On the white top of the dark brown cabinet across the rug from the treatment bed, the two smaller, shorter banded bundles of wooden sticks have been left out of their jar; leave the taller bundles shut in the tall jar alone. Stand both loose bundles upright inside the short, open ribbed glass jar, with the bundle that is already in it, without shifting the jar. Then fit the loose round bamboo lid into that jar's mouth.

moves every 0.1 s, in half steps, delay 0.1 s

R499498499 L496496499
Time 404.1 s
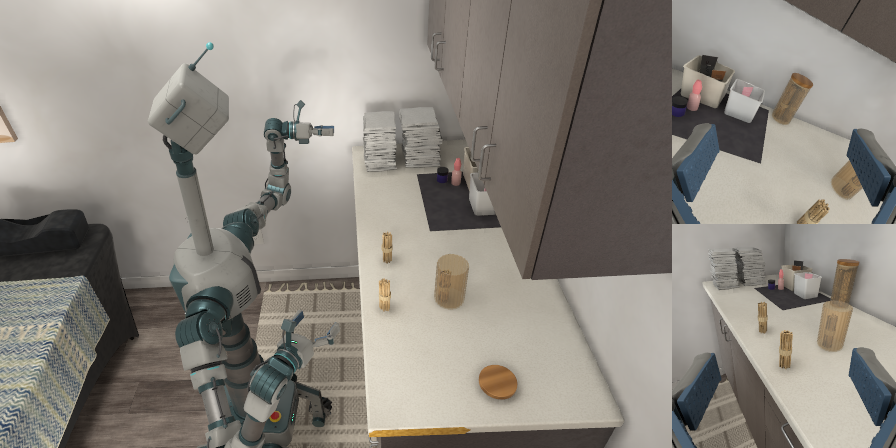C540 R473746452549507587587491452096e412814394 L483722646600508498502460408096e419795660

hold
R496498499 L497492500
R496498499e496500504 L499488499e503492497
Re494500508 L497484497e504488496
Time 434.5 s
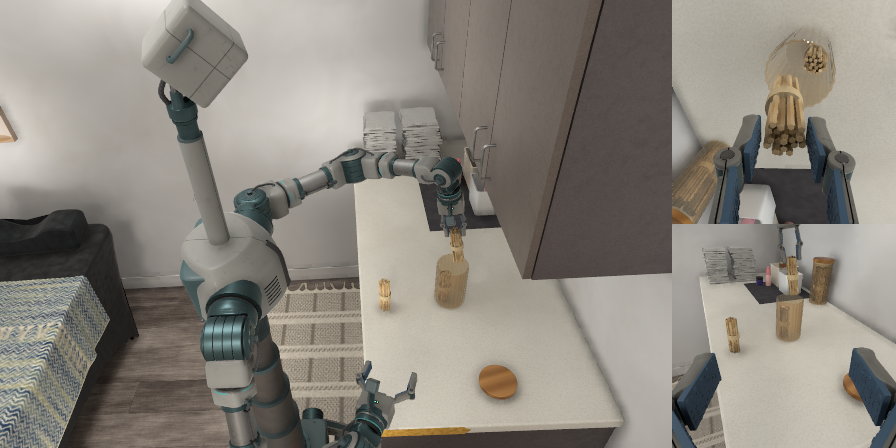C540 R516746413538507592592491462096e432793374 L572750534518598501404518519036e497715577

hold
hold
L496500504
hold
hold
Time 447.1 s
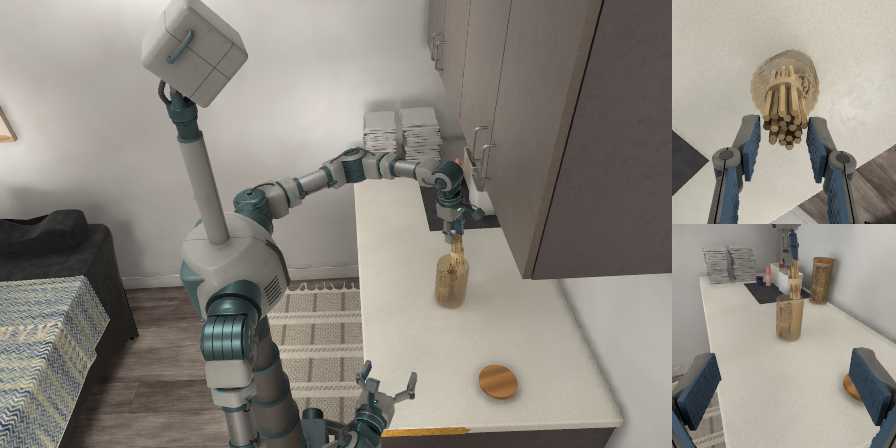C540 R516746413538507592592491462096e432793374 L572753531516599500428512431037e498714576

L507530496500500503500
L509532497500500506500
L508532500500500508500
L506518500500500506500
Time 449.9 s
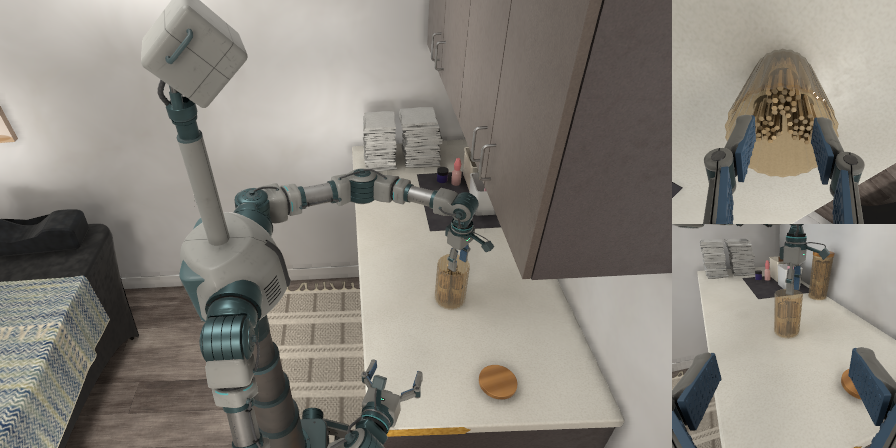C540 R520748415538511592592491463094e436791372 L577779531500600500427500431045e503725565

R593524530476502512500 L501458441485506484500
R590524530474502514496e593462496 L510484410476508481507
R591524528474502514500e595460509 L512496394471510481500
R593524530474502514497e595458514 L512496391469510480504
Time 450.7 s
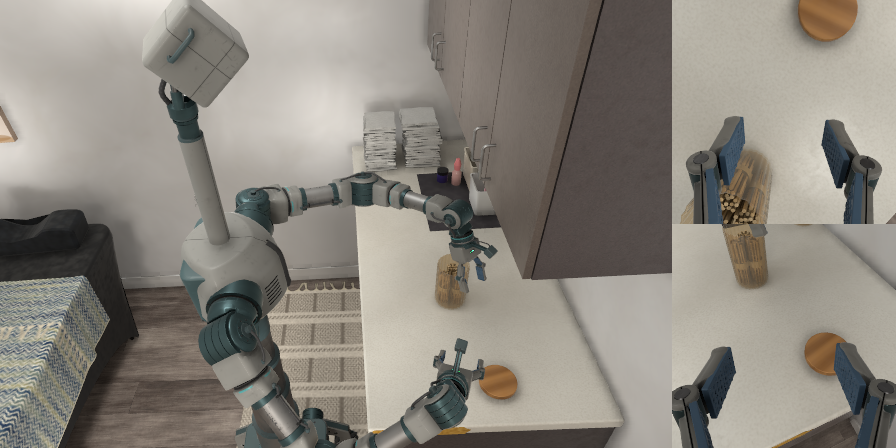C540 R561759427533549581593497464075e474774373 L581769495525591467420500440064e504728562

R590522533474504514500 L512496394471508478500
R586522531474502511500 L512496400471510478500
R569516525480502508500 L508494417475508483500
R548508518486502505500 L504496441482504487500
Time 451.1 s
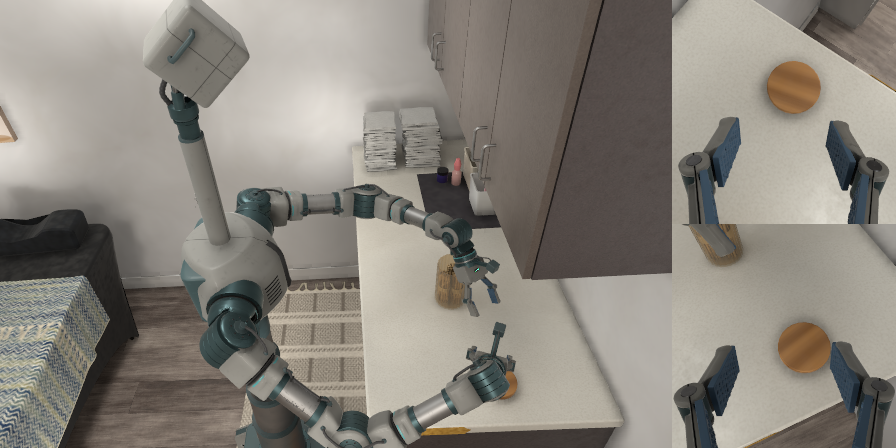C540 R581765432527565570593500464072e492761383 L584769472534578447416499445068e505734554

R521502510 L499496470
R503498506496502499497 L497496491496502496503
R496496501499502499497
R496496501
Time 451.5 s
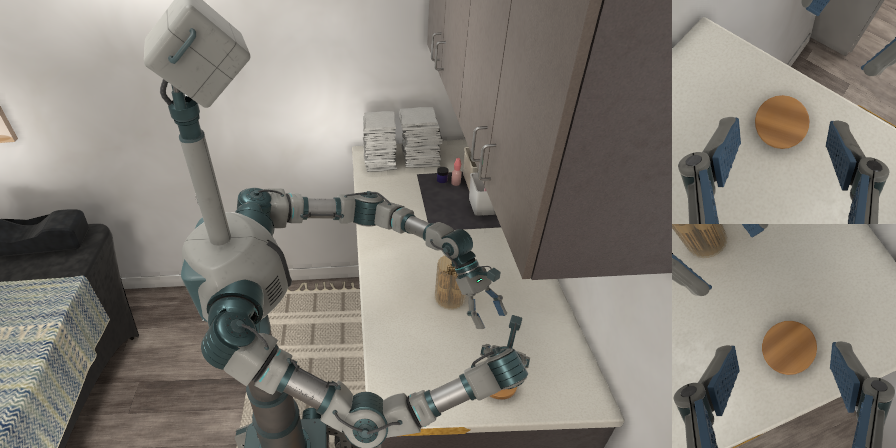C540 R588767434526571566593500463071e498755388 L586769464537571440415500447071e506737550

hold
hold
hold
hold
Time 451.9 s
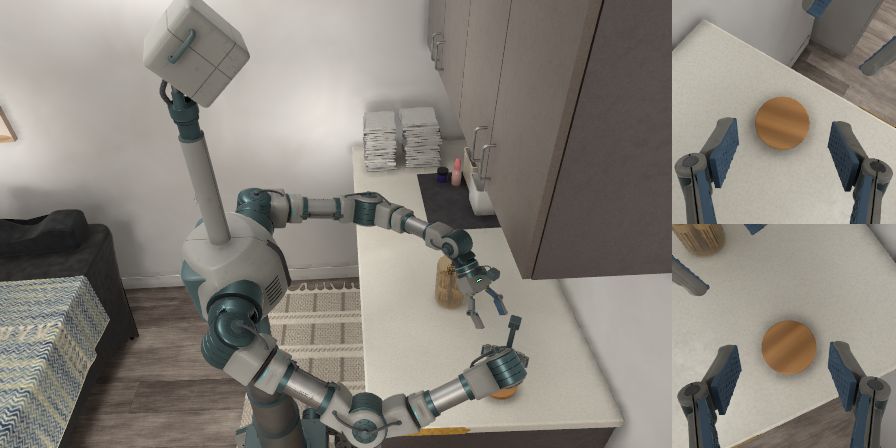C540 R588767434527570566593500462069e498755388 L586769464537571440415500448071e506737551

hold
hold
R496494504
R493492504 L496496504
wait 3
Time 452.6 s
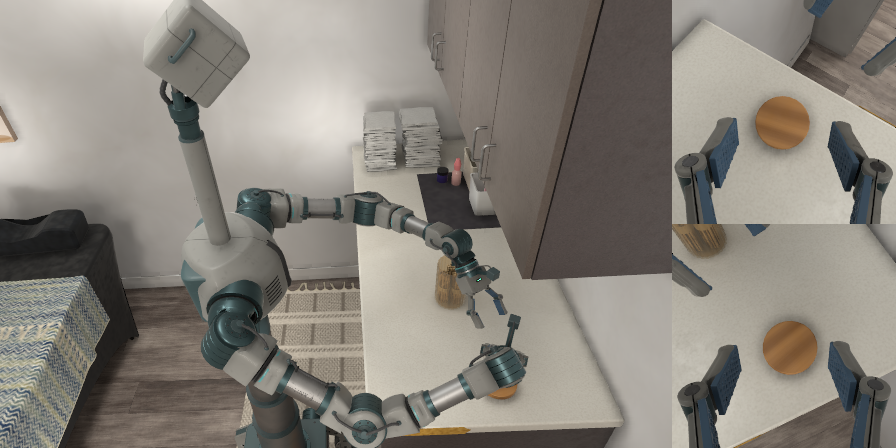C540 R588766435527571566593500462069e498755388 L586769464537571440415500448071e506737551

hold
R497504503e504498501 L496504501e502506493
R497514503e504504493 L496516501e502518493
R497528503e504514487 L497528503e502534493
R497540503e504522487 L499538501e502544493
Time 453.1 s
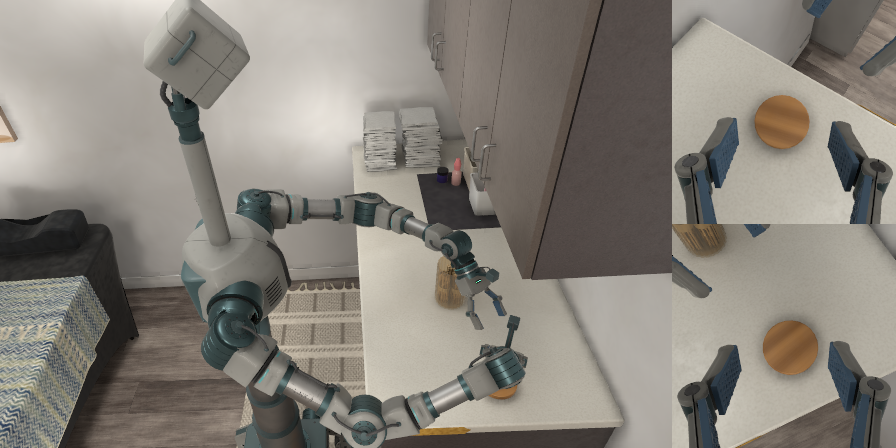C540 R588768435527571566593500462069e497756387 L585771464537571440415500448071e506739551

R497548503e503528489 L499550501e500548492
R497548500e502530493 L497550503e500548492
R496538501e503528497 L496538501e502542493
R496530501e506526500 L496530501e503538494
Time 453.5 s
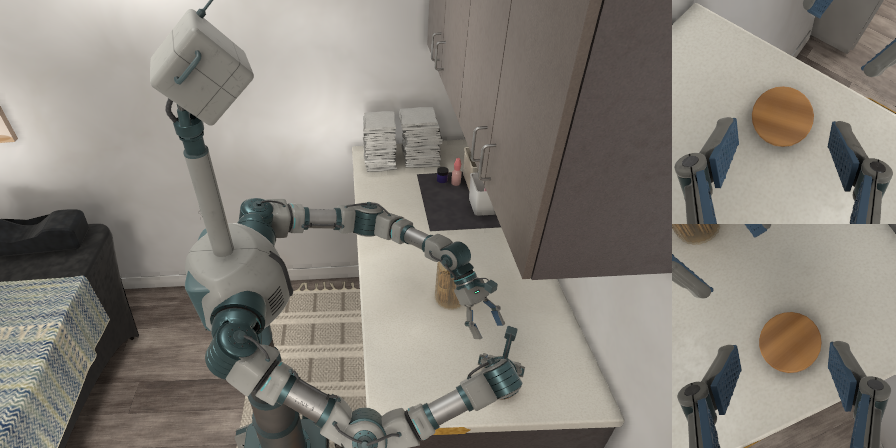C540 R588779435527571566593500462069e497763383 L586781464537571440415500448071e506749551

R497532503e506528500 L496532501e503538494
R497536503e506532500 L497536503e503542494
R497542503e506534500 L497542503e502546493
R497536503e506532500 L497536503e503542494
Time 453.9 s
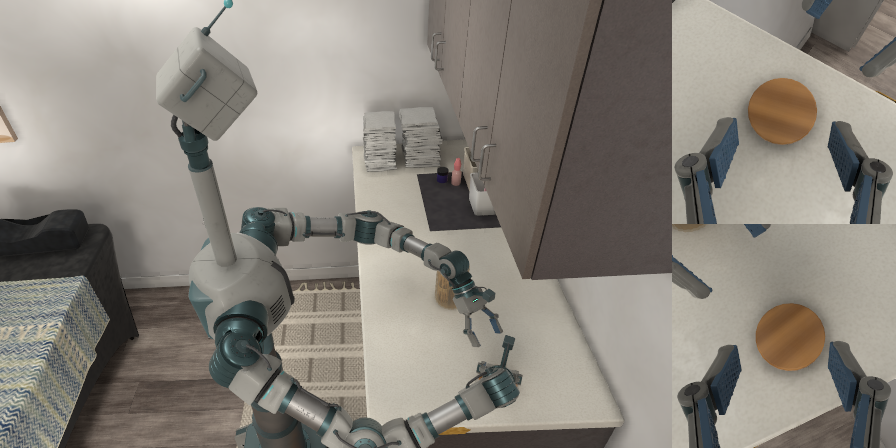C540 R588787435527571566593500462069e497770381 L585790464537571440415500448071e506757551

R496536501e506532500 L497536503e503542494
R496536501e506532500 L497536503e503542494
R497536503e506532500 L496536501e503542494
R497532503e507530499 L497534503e503542494
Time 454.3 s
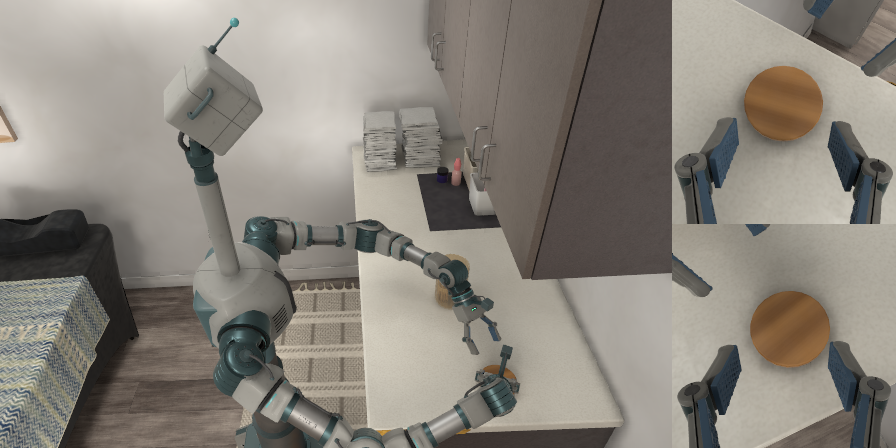C540 R588797435527571566593500462069e497778380 L585799464537571440415500448071e506767551

R496530501e507530499 L497532503e504540496
R496524501e509526497 L497524503e504536496
R497510503e508512500 Le504522496
hold
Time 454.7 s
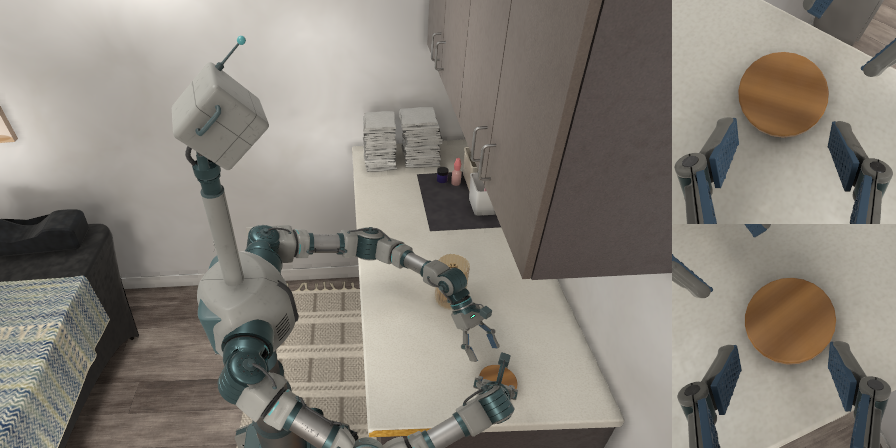C540 R588804435527571566593500462069e498784378 L585806464537571440415500447071e506775552

hold
hold
hold
R499502501497500500500 L499504501
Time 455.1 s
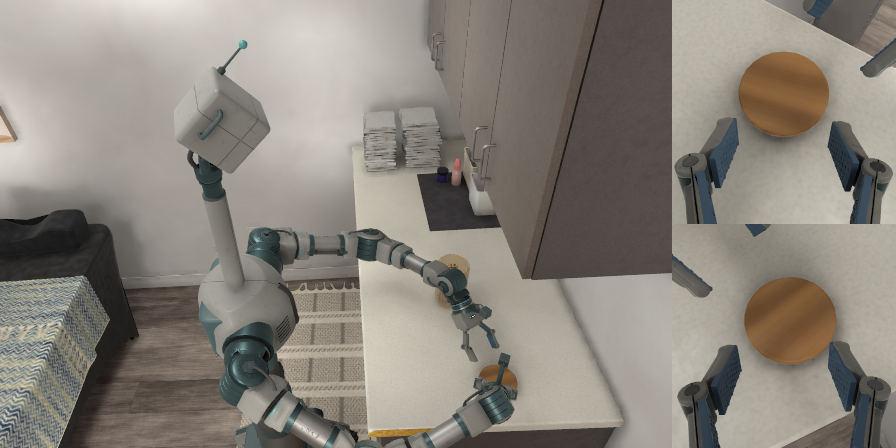C540 R588804435527570566593500462069e498784377 L585806464537571440415500448071e507775552

R499520499493500501500 L499522501506498503500
R500540497487500504500 L496542501510498507500
R501554496486498505500 L497554500513500507500
R503554497486498505500 L500558500513500507500
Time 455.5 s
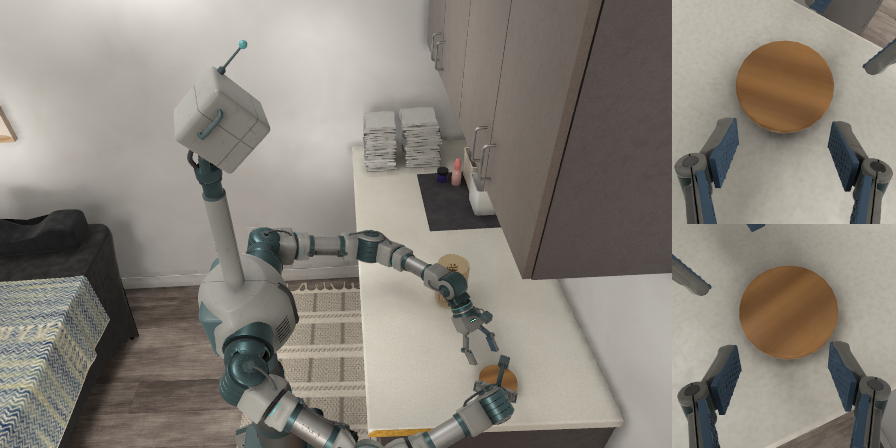C540 R588809434526574562593500462069e498785378 L585811464536574443415500447071e507776550

R501546501490500504500 L500546500508500506500
R503530506 L500530497
R504514510 L504512496
R505502511 L507502496
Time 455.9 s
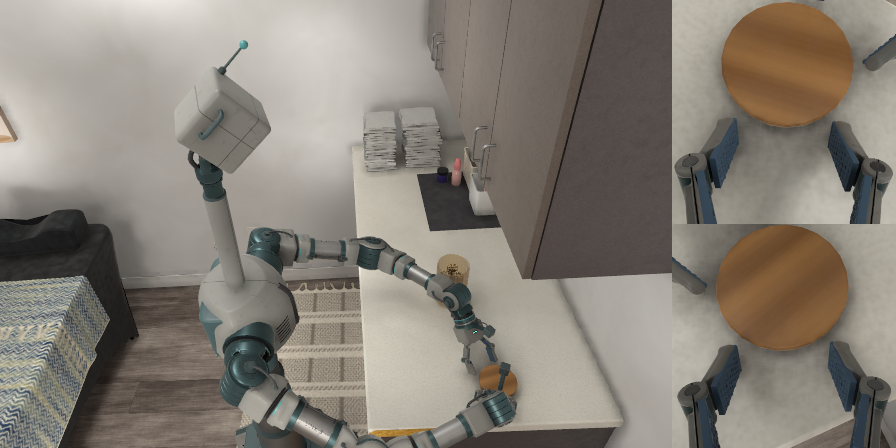C540 R589819434523579557593500463069e500786382 L586822464532579447415499447071e507779545

R503496514 L506496492
R500496517 L502496487
hold
R496494510
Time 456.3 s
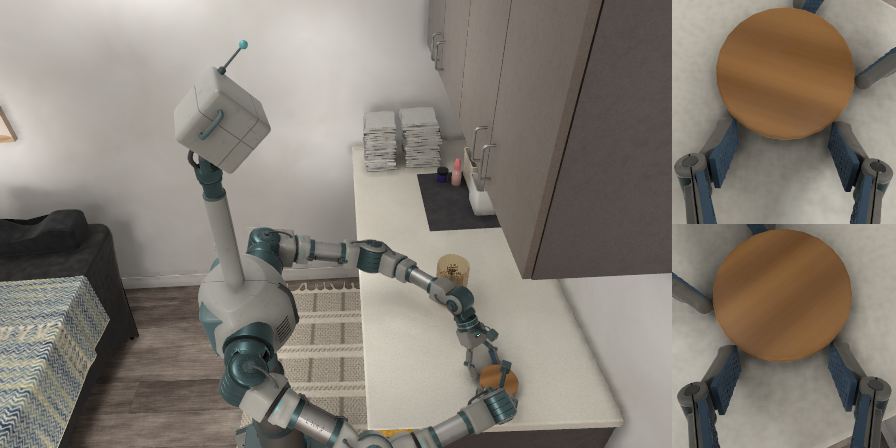C540 R591820436523579557593500462070e501786384 L588822462532579448415500447072e508778541

L497496497500500500497
L496496496500500500508
hold
R496496507500498500500
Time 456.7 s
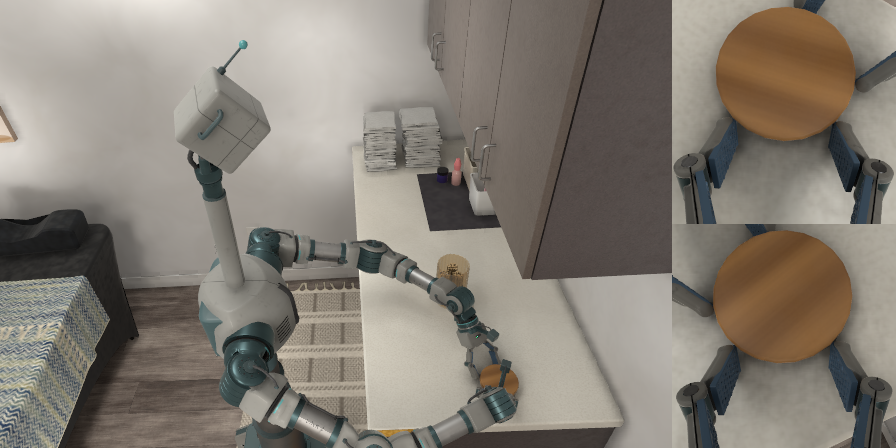C540 R591820436524579557592500462070e501786384 L588822462532579448416500446072e508778541

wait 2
R494496508
R494492508 L496492496
R496472510 L496472496
R494444511 L496444496
R494416514 L494416500
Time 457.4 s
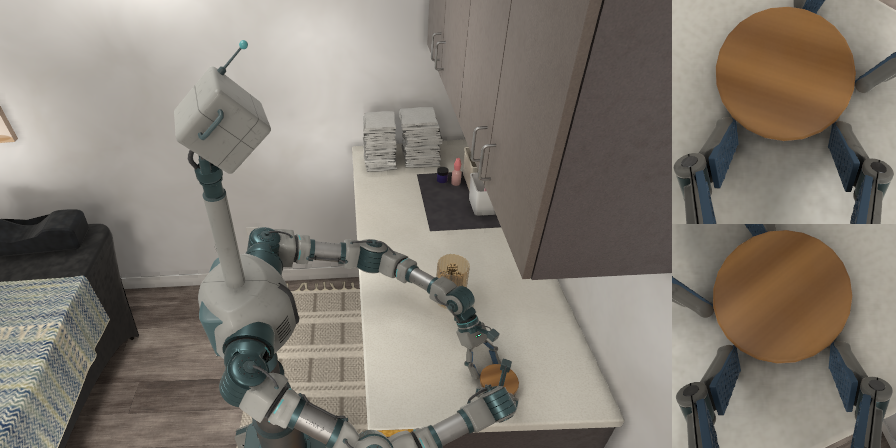C540 R591818436523579556592500462070e501785384 L588821461533579448416500446072e508777541

R493400518 L493400504499502499500
R493392521 L491392508
R491392525 L491392511
R491392531 L490392518
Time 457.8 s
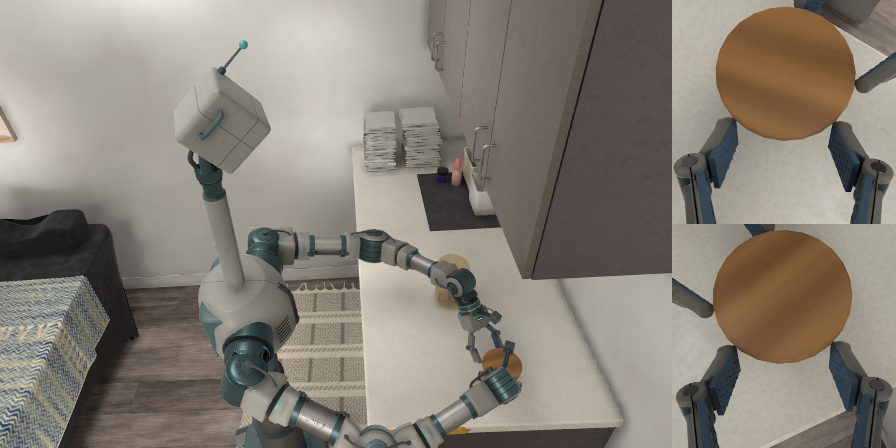C540 R590799438524579556592500462070e503776383 L588802463533579449416500446072e510768544

R488398539 L487398527
R482418562 L481418549
R477440586 L475440572
R471466603 L473466590
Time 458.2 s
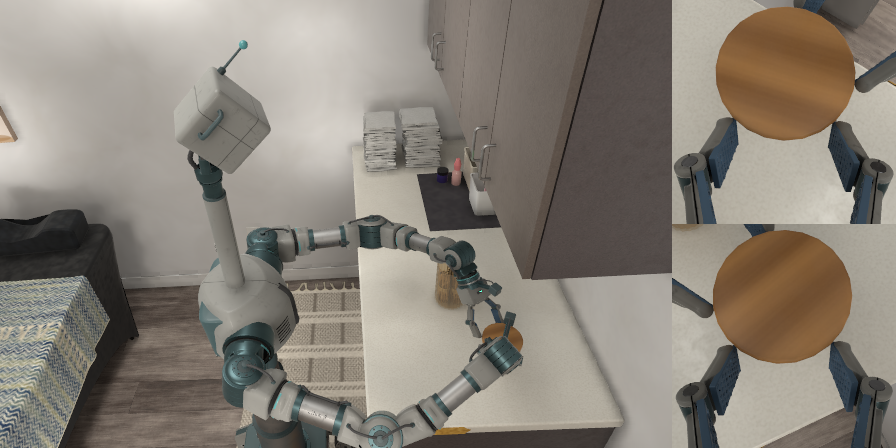C540 R588779445523579557592500462070e507767387 L586782470533579449416500446071e509758550

R470484610 L470486596
R468496611 L470496599
R468496611e515506564 L469496597
R469496608 L469496597
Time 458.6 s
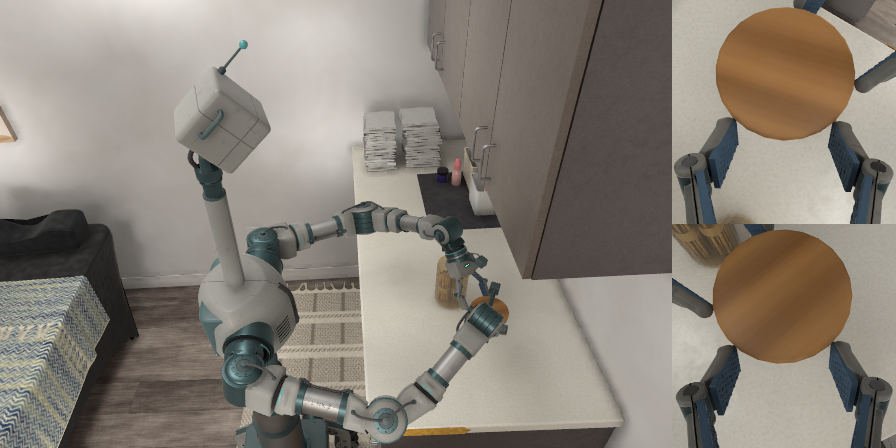C540 R583775466523579556592500462070e510765395 L581778491533579448416500446071e503759568

R467496610 L469496597
R467496607 L469498594
R469494603 L470498590
R473494582 L476498570
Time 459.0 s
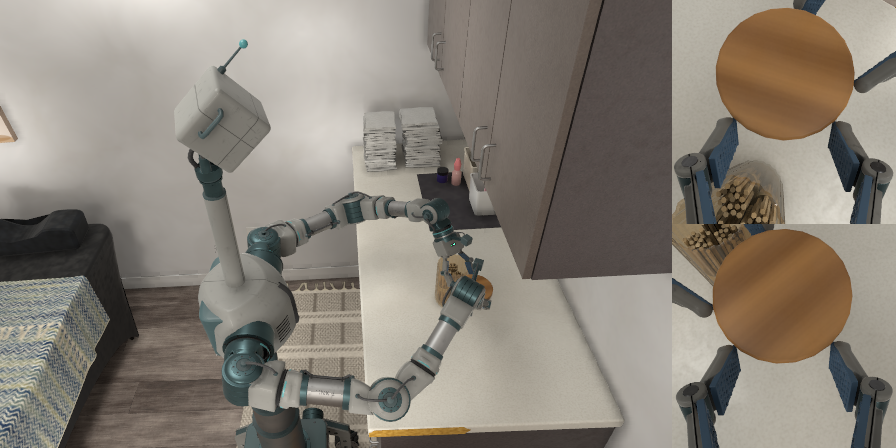C540 R578776488523580556592500462070e512765408 L575778513533579448416500446071e494761584

R479496559 L484498546
R488496531 L490498518
R493496510
hold
